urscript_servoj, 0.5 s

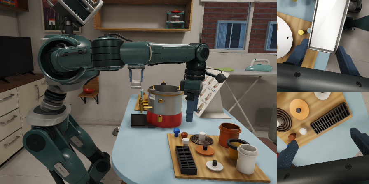R joints 103 56 -102 80 -83 91 -129, 519 -373 190, 0 -1 -100, -46 -89 1, 110. L joints 76 72 -67 120 103 -89 133, 372 256 190, -2 -29 -96, -100 9 -1, 59. Torso joints 339. Base. Camera 266 -1037 428, 9 97 -24, 100 -9 2
servoj([1.7993, 0.9730, -1.7774, 1.4030, -1.4513, 1.5817, -2.2448]) # right
rq_move(0) # right
servoj([1.3257, 1.2609, -1.1718, 2.0991, 1.7990, -1.5454, 2.3185]) # left
rq_move(118) # left
set_torso([0.339])
set_base([0.000, 0.000, 0.0000])

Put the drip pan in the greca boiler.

servoj([1.8007, 0.9730, -1.7769, 1.4037, -1.4509, 1.5832, -2.2441]) # right
servoj([1.2901, 0.9873, -1.2867, 2.2839, 1.5896, -1.4185, 2.7693]) # left
rq_move(134) # left
set_base([0.000, 0.000, -0.0001])
